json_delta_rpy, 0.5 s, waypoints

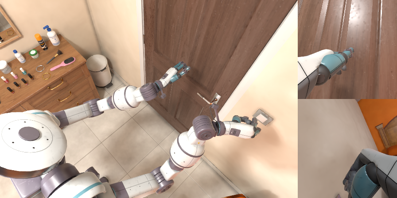R 827 -465 1355, 90 -11 -42, 3 -95 31, 0, tips 30 55 100, 26 59 153, 8 55 93. L 870 -44 1213, 73 -47 -49, -67 -43 -60, 0, tips 83 -118 98, 33 -101 130, 7 -105 138. Camera 229 -407 2215, 33 36 -87, 73 -68 0

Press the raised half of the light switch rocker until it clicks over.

{"right": {"position": {"x": 76.1, "y": -22.9, "z": -117.2}, "rotation": {"roll": -9.7, "pitch": 9.5, "yaw": -5.4}, "thumb": {"thumb_x": -0.2, "thumb_y": -0.1, "thumb_z": -0.5}, "index": {"index_x": -0.3, "index_y": -0.2, "index_z": -0.1}, "middle": {"middle_x": 0.0, "middle_y": 0.0, "middle_z": -0.1}}, "left": {"position": {"x": 57.7, "y": -116.3, "z": -154.0}, "rotation": {"roll": 17.5, "pitch": -0.8, "yaw": -0.6}, "index": {"index_x": -0.4, "index_y": -0.3, "index_z": 0.0}, "middle": {"middle_x": 0.4, "middle_y": 0.4, "middle_z": 0.2}}}
